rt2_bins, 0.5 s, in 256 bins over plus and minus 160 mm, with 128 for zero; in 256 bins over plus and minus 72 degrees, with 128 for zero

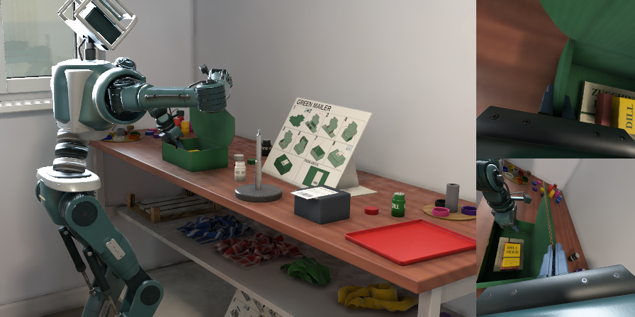R 473 -93 252, 43 76 -48, 75 -1 66, 2. L 434 113 22, 49 -1 -87, 0 -100 1, 9. Base. Camera -777 -2150 577, 53 82 -22, 84 -55 1

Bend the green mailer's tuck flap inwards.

0 120 129 116 128 74 129 255 128 128 128 128 128 128 254 128 128 128
